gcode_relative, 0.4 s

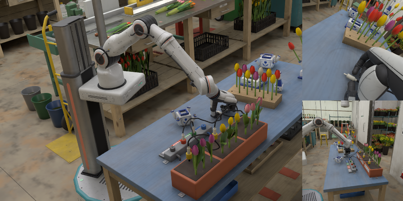R 699 32 -3, -9 10 -99, 48 87 4, 11, tips 25 44 154, 25 90 156, 9 62 105, -14 57 94, -30 55 85. Base. Camera 1179 -1551 997, -43 77 -47, 89 44 -11

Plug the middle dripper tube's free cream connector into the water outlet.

G91 G1 X0.6 Y-0.3 Z1.5 A0.0 B0.0 C0.0 S5.0
M100 (thumb) 0.1 4.9 0.2
M100 (index) 0.5 -6.6 0.0
